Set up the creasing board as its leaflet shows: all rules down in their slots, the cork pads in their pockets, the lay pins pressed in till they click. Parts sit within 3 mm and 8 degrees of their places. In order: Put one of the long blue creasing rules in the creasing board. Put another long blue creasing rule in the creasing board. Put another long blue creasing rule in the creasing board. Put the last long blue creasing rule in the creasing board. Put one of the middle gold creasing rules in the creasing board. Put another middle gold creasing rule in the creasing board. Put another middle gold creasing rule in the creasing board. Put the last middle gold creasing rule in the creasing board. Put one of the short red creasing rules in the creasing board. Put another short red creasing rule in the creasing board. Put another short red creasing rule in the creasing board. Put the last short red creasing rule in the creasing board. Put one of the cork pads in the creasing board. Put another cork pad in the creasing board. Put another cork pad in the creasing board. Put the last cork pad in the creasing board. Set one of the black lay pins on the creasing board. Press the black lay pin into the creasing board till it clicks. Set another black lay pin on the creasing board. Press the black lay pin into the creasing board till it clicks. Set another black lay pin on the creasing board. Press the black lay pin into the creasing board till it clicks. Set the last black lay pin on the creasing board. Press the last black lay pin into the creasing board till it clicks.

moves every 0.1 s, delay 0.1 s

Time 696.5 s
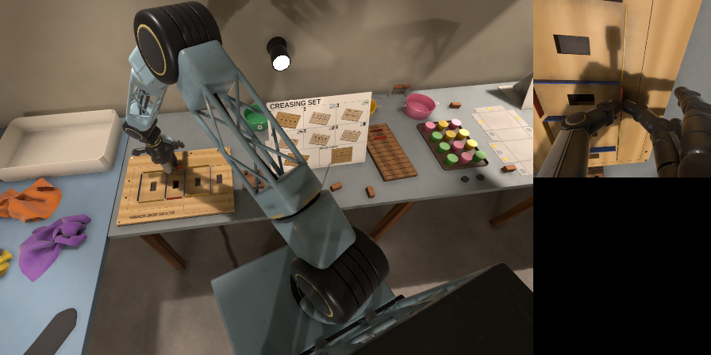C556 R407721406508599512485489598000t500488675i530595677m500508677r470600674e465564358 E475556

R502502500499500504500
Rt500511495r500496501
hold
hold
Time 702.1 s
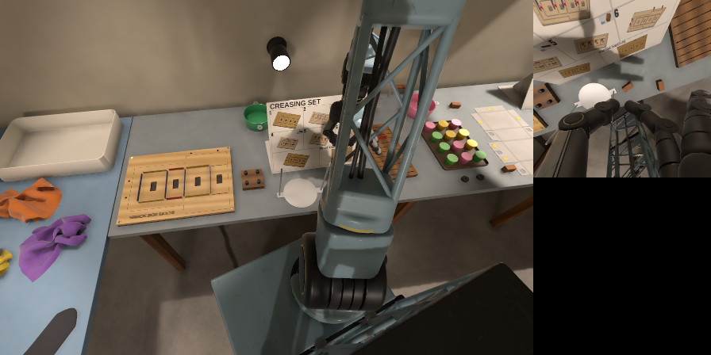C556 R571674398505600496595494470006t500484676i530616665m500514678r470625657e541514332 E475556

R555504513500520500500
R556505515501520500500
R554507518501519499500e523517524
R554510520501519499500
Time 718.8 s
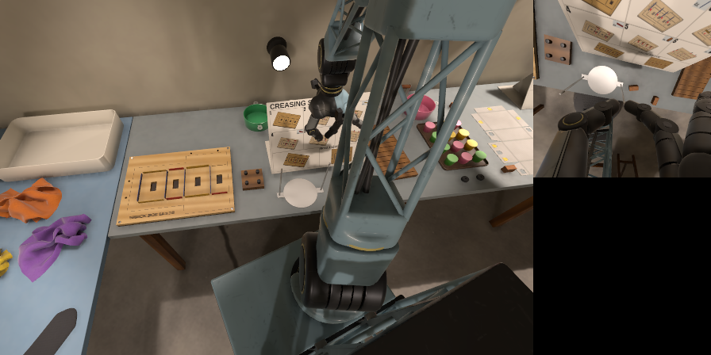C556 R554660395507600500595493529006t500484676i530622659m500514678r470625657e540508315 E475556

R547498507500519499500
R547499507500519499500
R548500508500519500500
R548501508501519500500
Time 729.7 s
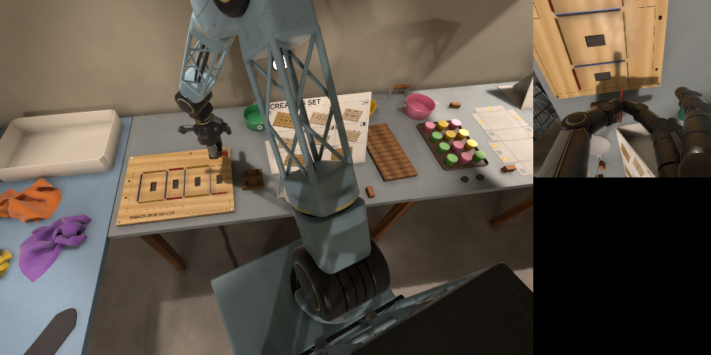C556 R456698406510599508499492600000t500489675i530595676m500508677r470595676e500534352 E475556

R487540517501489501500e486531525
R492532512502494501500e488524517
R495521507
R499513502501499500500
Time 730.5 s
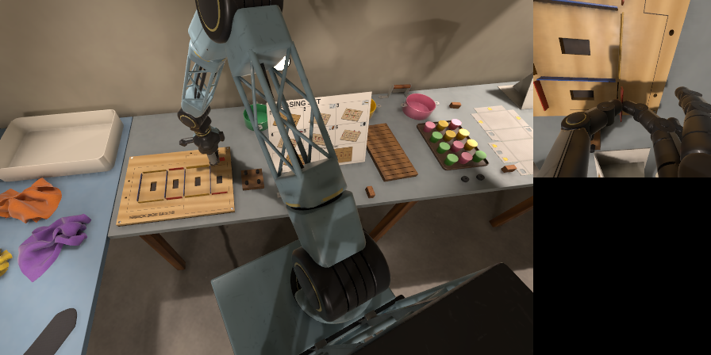C556 R451716413508599511485491598000t500489675i530595676m500508677r470595676e492550364 E475556

hold
hold
hold
R500504496501500501500
R501508494502500501500
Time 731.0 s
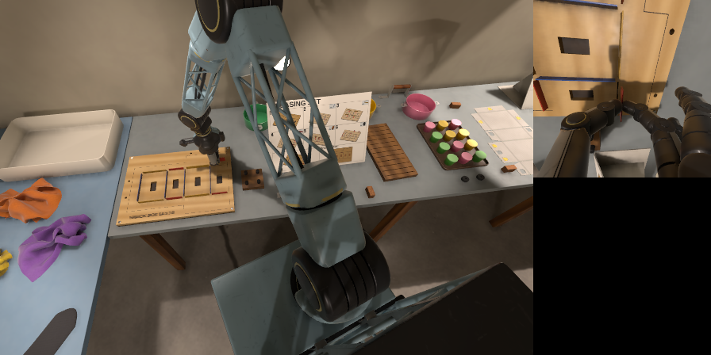C556 R451717413508599511485490598000t500489675i530595676m500508677r470595676e491550364 E475556

R500509495
R500506498501500500500
R501505500501500500500
R501504499
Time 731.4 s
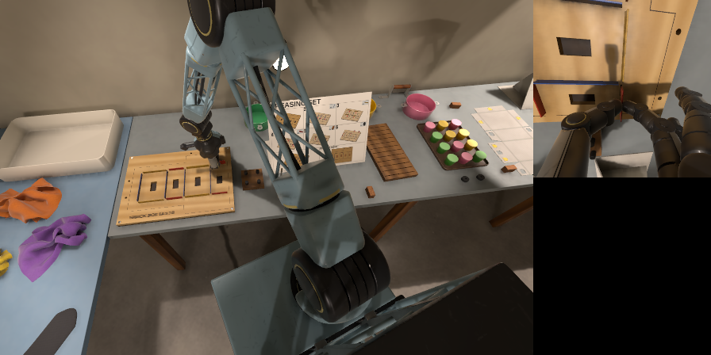C556 R451720412508599513485488598000t500489675i530595676m500508677r470595676e489551363 E475556

R498504499
R497504499
R499504500499500503500
R501503500499500505500
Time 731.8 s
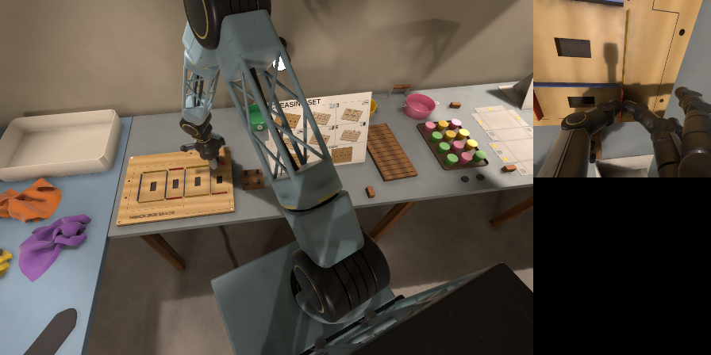C556 R451722411507599513485488598000t500489675i530595676m500509677r470595676e487552363 E475556

hold
R500501500500500502500
hold
hold
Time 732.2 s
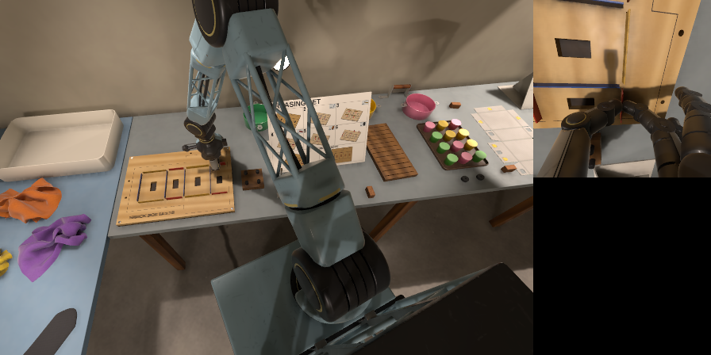C556 R451722411503599513485488598000t500489675i530595676m500509677r470595676e490552365 E475556

Rt500508497i500499500m500489496
Rt500503499i500499500m500496499
Rt500499500i500501500m500501500
Ri500501500
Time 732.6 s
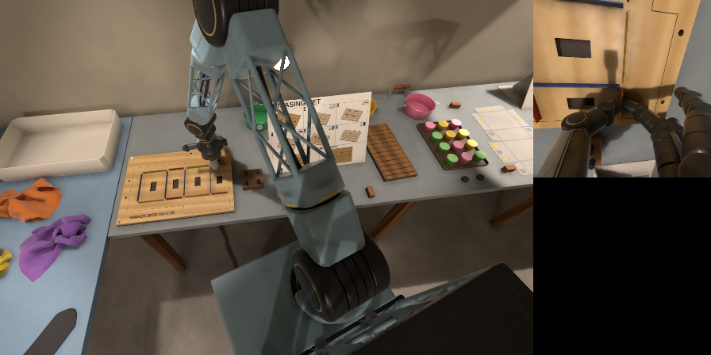C556 R451722411503599513485488598000t500488675i530594676m500509678r470595676e490552365 E475556

hold
Rt500499500m500500499
R501500500t500496500m500502499
Rt500493500i500509495m500506500r500510495
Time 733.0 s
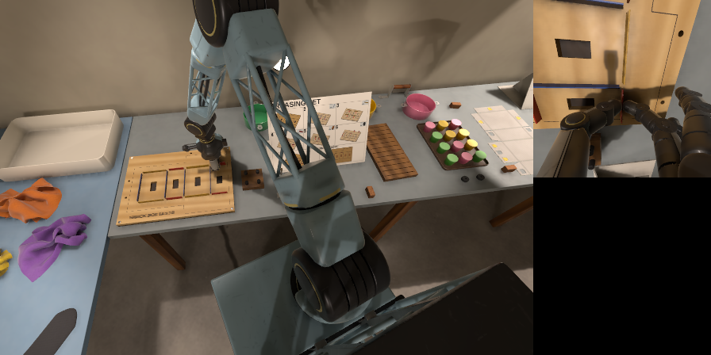C556 R451722411503599512485488598000t500487675i530596676m500511678r470595676e490552365 E475556

Rt500492500i500517491m500506500r500517491
Rt500492501i500520488r500517490
R501499500t500493501i500518488r500516489
R501494500i500513490r500514489
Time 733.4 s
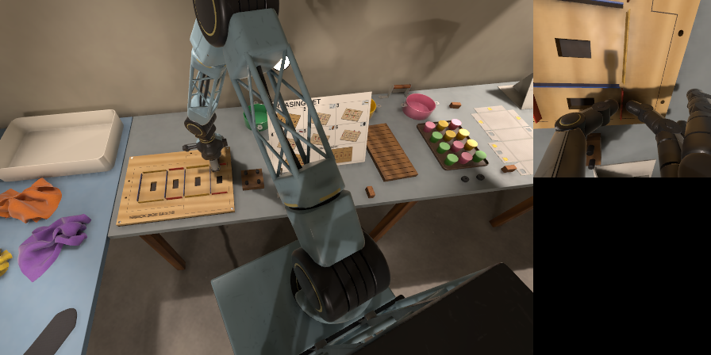C556 R451722411503599513485488598012t500481675i530613667m500517677r470611668e490552365 E475556

R501488500t500492501i500509493m500503501r500511491
R504479498500501500500i500505496m500507500r500507494
R509472496500503500500t500493500m500510500r500504497
R515464494500509499500t500494500i500501499m500510500
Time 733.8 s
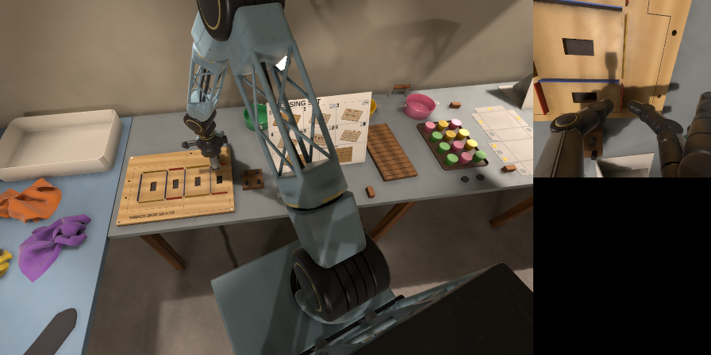C556 R452716411503599513487488598024t500474676i530624658m500521678r470623658e492548363 E475556

R520459491499515499500t500496500
R524459488499519499500e521469477
R527462487499520499500
R528466487498520498500i500502498
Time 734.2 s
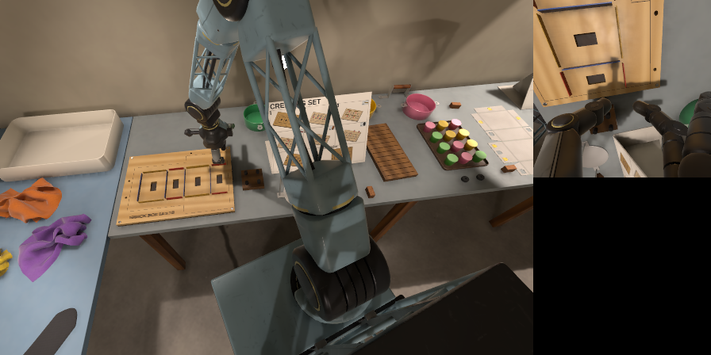C556 R461700407506599512508488599036t500469676i530623659m500529678r470625657e500536354 E475556

R529469486498520498500
R529471486498520498500
R530472487498520499500
R530473488498520499500i500503497
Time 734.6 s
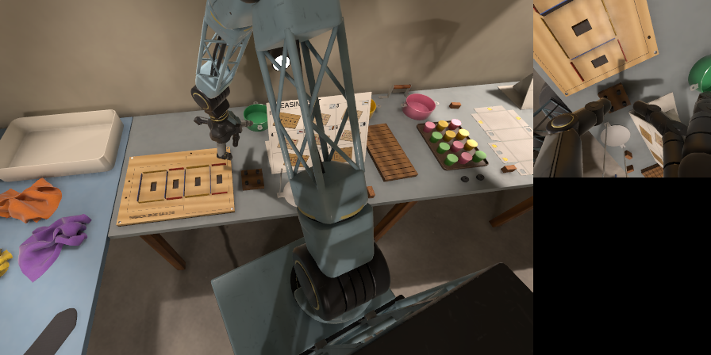C556 R472687401510599508535489593037t500469676i530623659m500529678r470625657e506526344 E475556

R530474488498520499500
R530475488498520499500
R530476489498520499500
R531478490498520499500
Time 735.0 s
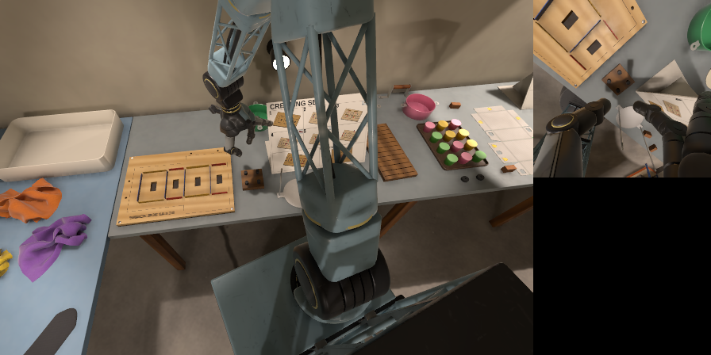C556 R485677396512599503560491580037t500469676i530622659m500529678r470625657e513518334 E475556

R532479491498519499500
R533481492498519499500
R534483492498520499500
R534485492498520499500
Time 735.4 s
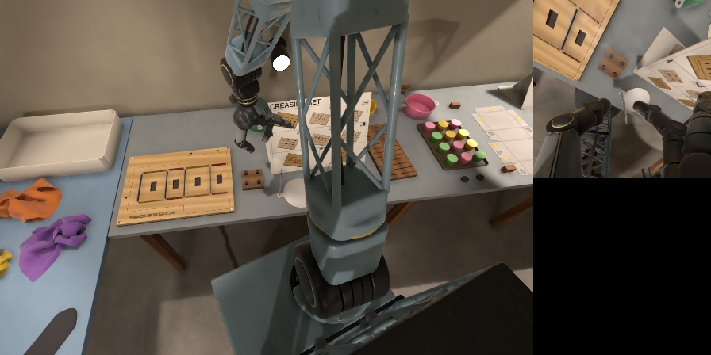C556 R498668392513599497580492560037t500469676i530622659m500529678r470625657e520513326 E475556

R535486493498519499500
R535488494498519500500
R536490495498520500500
R537491496498520500500
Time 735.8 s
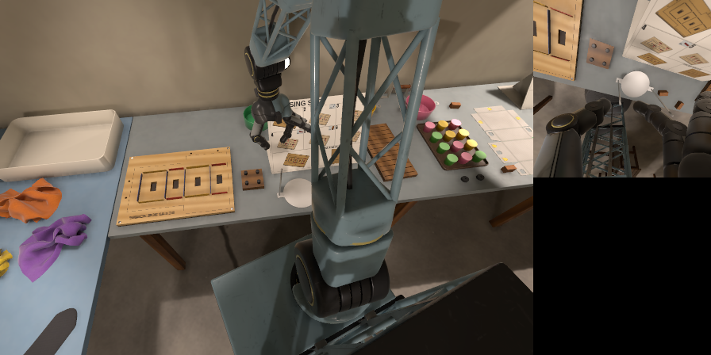C556 R512663389511599491593493536037t500469676i530622659m500529678r470625657e525510320 E475556

R537492496498519500500
R538494497499519500500
R538495497499520500500
R538497498498520500500
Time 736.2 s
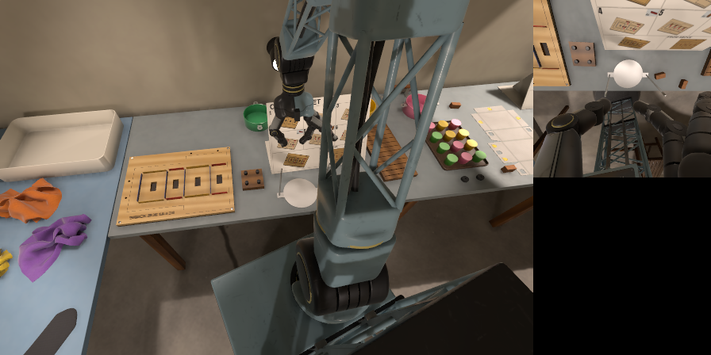C556 R527660388507599487599494508037t500469676i530622659m500529678r470625657e530508317 E475556

R539498499498519500500
R539500500499519500500e513502503
R540501499499520500500e514502504
R540503498499520500500
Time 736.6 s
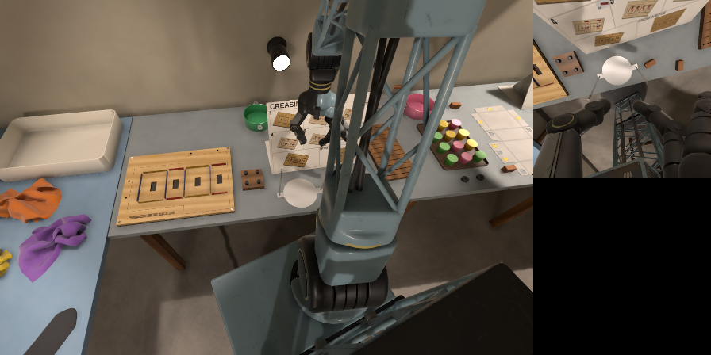C556 R543659387502599484598494480037t500469676i530622659m500529678r470625657e534508317 E475556

R540505499499519501500
R540508499499519501500
R540511498499520501500
R538516499499520500500
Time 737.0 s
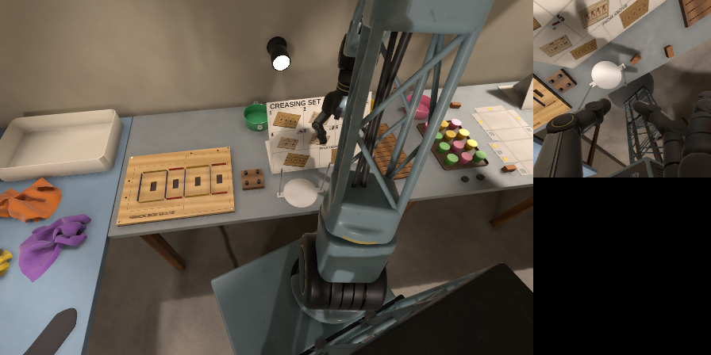C556 R559662387496598482589495454037t500469676i530622659m500529678r470625657e540510321 E475556

R536521499500519500500
R531529499500519501500
R524537499500520501500
R514543500500520501500
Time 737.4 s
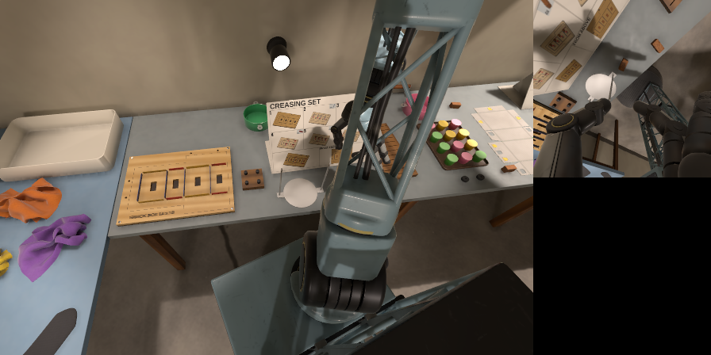C556 R573672386489598483572496431037t500469676i530622659m500529678r470625657e545514330 E475556

R506546500500519501500
R502547499500519501500e517522533
R501546499500517500500e519522530
R500539499501512500500e516519524
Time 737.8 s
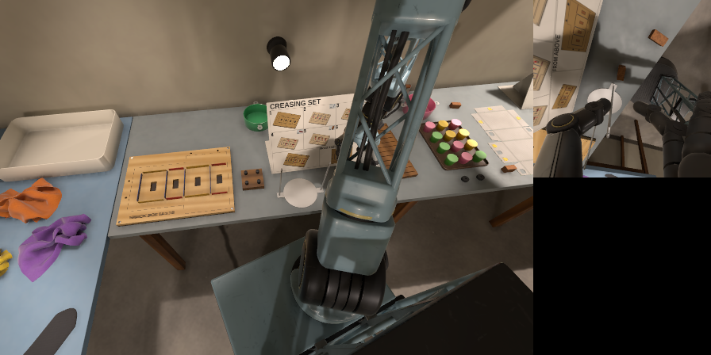C556 R576691386484598486550496414037t500469676i530622659m500529678r470625657e552523345 E475556

R499529500501506500500
R499517500
R500509500
R500503500
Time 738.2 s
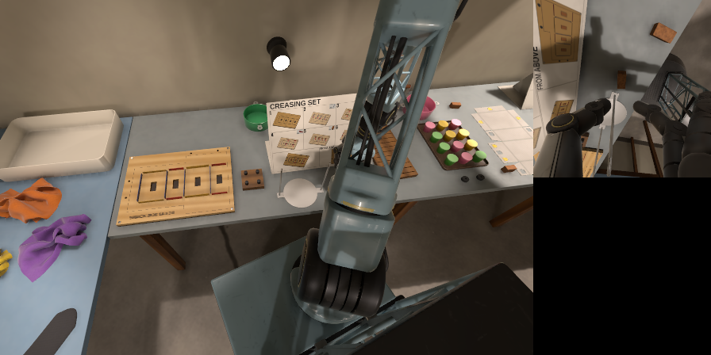C556 R576702386483598488543496410037t500469676i530622659m500529678r470625657e557530353 E475556

hold
R499501500
hold
hold
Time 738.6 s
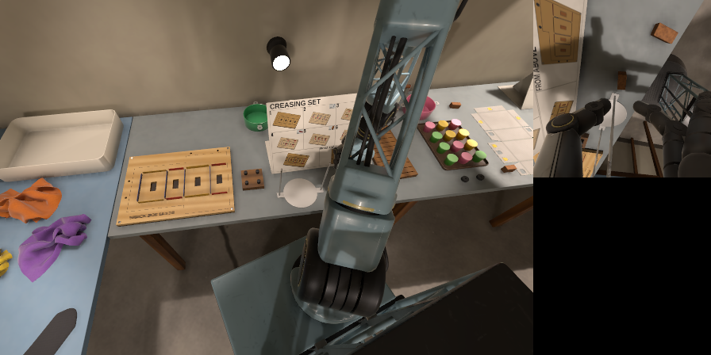C556 R576702386483598488543497410037t500469676i530622659m500529678r470625657e557530354 E475556

hold
R500511499
R500522499
R501527499500501500500
R502523499
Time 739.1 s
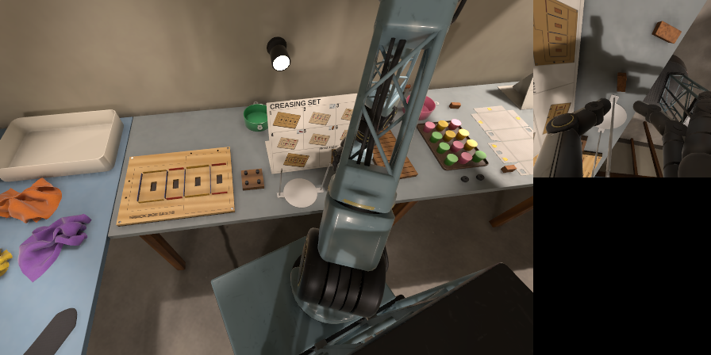C556 R576707386483598488543496410037t500469676i530622659m500529678r470625657e559533357 E475556

R500515498
R499509500
R500504500
R501502500
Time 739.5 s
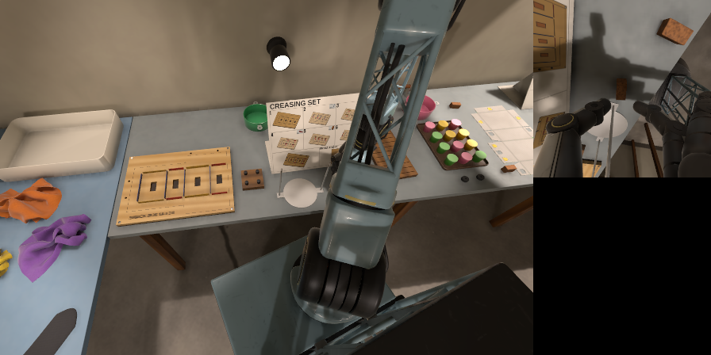C556 R576714386483598488543496410037t500469676i530622659m500529678r470625657e561538361 E475556

hold
hold
hold
R500506499
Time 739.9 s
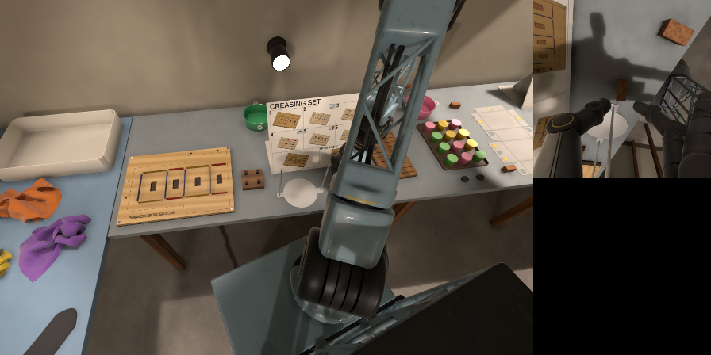C556 R576714386483598488543497410037t500469676i530622659m500529678r470625657e562538362 E475556

R501514499
R501520500500501500500
R500521501
R499518500
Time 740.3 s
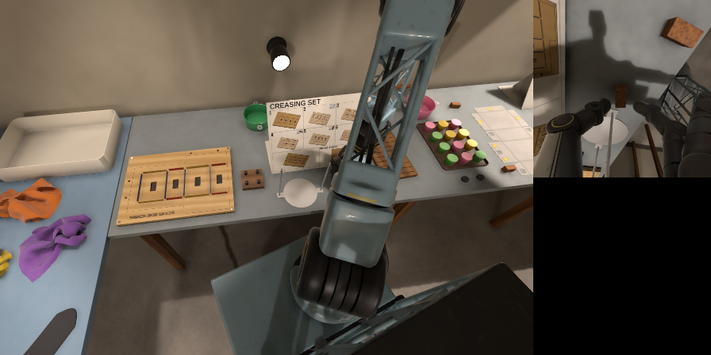C556 R576720386483598488542496409037t500469676i530622659m500529678r470625657e564542365 E475556

R499513500
R500507499
hold
hold
